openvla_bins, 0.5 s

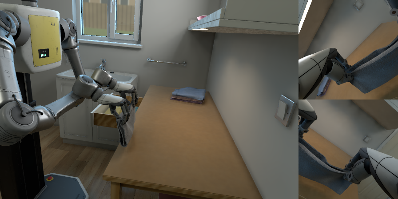R -117 93 923, 30 91 30, 95 -24 -21, 2, tips 16 35 135, 25 53 135, 5 54 135, -11 52 132. L -90 27 1115, 30 80 52, -95 26 15, 2, tips 16 -36 135, 26 -53 136, 9 -55 136, -12 -52 132. Base. Camera 1363, 8 -94 -33

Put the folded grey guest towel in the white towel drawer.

128 127 129 128 128 128 0 128 128 128 128 128 128 128 128 128 128 128 128 128 128 129 128 128 128 0 128 128 128 128 128 128 128 128 128 128 128 128 117 182 128
